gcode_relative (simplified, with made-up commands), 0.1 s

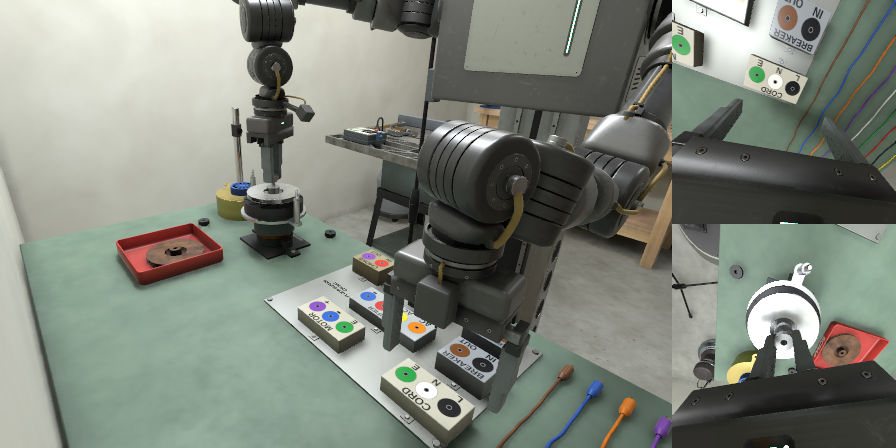R 451 -341 1016, 0 0 -100, 92 39 0, 23. L 640 153 959, 0 0 -100, 0 100 0, 110. Base. Camera 956 278 1253, -69 -60 -40, -67 74 3

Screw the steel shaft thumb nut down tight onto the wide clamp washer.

T1 G91 G1 X-0.3 Y0.3 Z-2.3 A0.0 B0.0 C0.0 S0.3
